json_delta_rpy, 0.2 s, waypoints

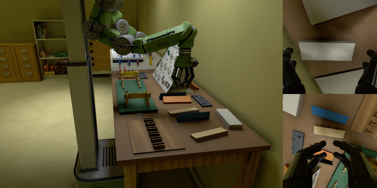R 417 -355 931, 0 -1 -100, -94 -33 0, 17, tips 18 -17 146, 18 16 146, -18 17 147, -18 -17 147. L 568 398 823, 0 0 -100, -96 30 0, 126, tips 18 96 131, 18 -96 132, -18 -96 132, -18 96 132. Base. Camera 68 -1254 1259, 14 92 -37, 99 -15 0

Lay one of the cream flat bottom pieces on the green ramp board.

{"right": {"position": {"x": 4.2, "y": -0.6, "z": -2.5}, "rotation": {"roll": 0.1, "pitch": 0.2, "yaw": 0.0}, "grip": 0.14, "thumb": {"thumb_x": 0.1, "thumb_y": 0.8, "thumb_z": -0.8}, "index": {"index_x": 0.0, "index_y": 0.3, "index_z": 0.1}, "middle": {"middle_x": 0.0, "middle_y": -0.6, "middle_z": 0.2}, "ring": {"ring_x": 0.0, "ring_y": -0.3, "ring_z": -0.1}}, "left": {"position": {"x": 3.6, "y": -1.2, "z": -2.2}, "rotation": {"roll": 0.1, "pitch": 0.1, "yaw": 0.0}, "thumb": {"thumb_x": 0.0, "thumb_y": -0.1, "thumb_z": 0.1}, "index": {"index_x": 0.0, "index_y": -0.6, "index_z": 0.2}, "middle": {"middle_x": 0.0, "middle_y": -0.6, "middle_z": 0.2}, "ring": {"ring_x": 0.0, "ring_y": 0.6, "ring_z": 0.2}}, "base": {"forward": -0.9, "left": 0.5, "turn_left": 0.0}}
